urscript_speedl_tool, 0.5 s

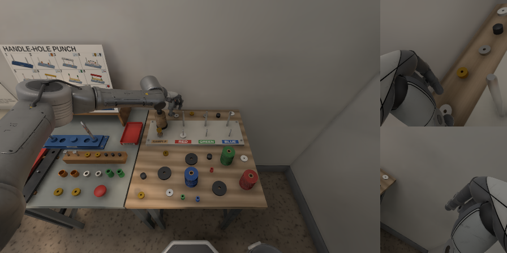R 514 196 302, 0 100 0, 0 0 100, 71, tips 9 -10 133, 17 108 136, 6 47 80, -11 44 72. L -73 589 633, 10 99 -8, -53 -2 -85, 21, tips 16 -25 122, 17 -77 124, 7 -47 80, -11 -43 71. Base. Head 0 48. Camera 648, 0 74 67, 100 0 0

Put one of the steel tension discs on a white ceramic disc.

speedl(in_tool([0.000, 0.000, 0.000, 0.00, 0.00, 0.00]), a=5) # right
rq_move(79) # right
set_thumb([0.000, 0.000, 0.000]) # right
set_index([0.000, 0.000, 0.000]) # right
set_middle([0.000, 0.000, 0.000]) # right
set_ring([0.000, 0.000, 0.000]) # right
speedl(in_tool([-0.038, -0.026, 0.066, -0.02, 0.01, 0.24]), a=5) # left
rq_move(204) # left
set_thumb([0.000, 0.000, 0.000]) # left
set_index([0.000, 0.000, 0.000]) # left
set_middle([0.000, 0.000, 0.000]) # left
set_ring([0.000, 0.000, 0.000]) # left
set_base([0.000, 0.000, 0.000])
set_head([0.00, 0.00])
